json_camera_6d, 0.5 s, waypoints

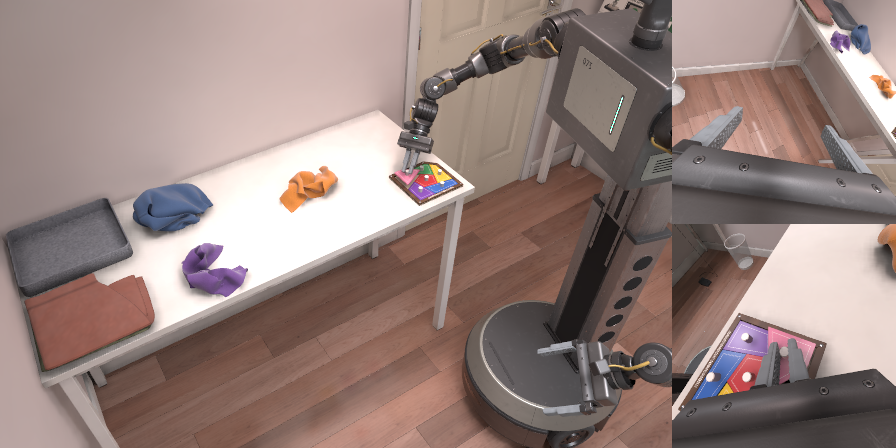R 243 -184 1945, -28 96 1, -90 -27 33, 12. L 423 314 1146, -73 30 61, 10 -83 54, 110. Base. Camera 1255, -3 -73 -68
{"right": {"position": [0.243, -0.184, 1.945], "rotation": [-0.321, -0.084, -0.944, -0.904, -0.271, 0.331], "gripper": 0.012}, "left": {"position": [0.423, 0.314, 1.146], "rotation": [-0.671, -0.462, -0.580, 0.105, -0.833, 0.543], "gripper": 0.110}, "base": [0.000, 0.000, 0.000]}

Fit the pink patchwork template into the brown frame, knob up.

{"right": {"position": [0.243, -0.180, 1.949], "rotation": [-0.319, -0.076, -0.945, -0.904, -0.275, 0.328], "gripper": 0.000}, "left": {"position": [0.424, 0.314, 1.146], "rotation": [-0.671, -0.462, -0.580, 0.105, -0.833, 0.543], "gripper": 0.110}, "base": [0.000, 0.000, 0.000]}
